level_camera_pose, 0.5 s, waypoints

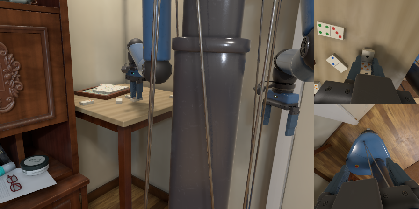R 415 280 771, 0 100 0, 36 0 -93, 94. L -93 257 1103, 0 100 1, 77 0 -64, 28. Base. Camera 1078, 1 26 96, 100 -2 0
R604570443500600500536500407094 L477564526500600501577500436028 B500500500

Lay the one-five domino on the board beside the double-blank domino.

L464556539500600500600500500022
